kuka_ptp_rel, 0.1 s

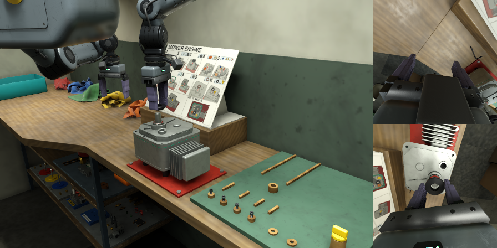R joints 91 19 -111 110 -71 -5 99, 383 -64 233, -1 0 -100, -99 15 1, 46. L joints 40 -7 25 59 -78 -111 61, 590 230 193, 0 0 -100, 0 -100 0, 94. Torso joints 657. Base. Camera -512 -499 521, 88 34 -34, 34 -94 -4

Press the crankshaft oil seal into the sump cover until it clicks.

R: PTP_REL {A1 -0.11, A2 -0.07, A3 -0.04, A4 -0.19, A5 0.06, A6 -0.07, A7 -0.12}
R: GRIP(36.4)
L: PTP_REL {A1 0.05, A2 0.06, A3 -0.10, A4 -0.09, A5 0.03, A6 0.10, A7 0.04}
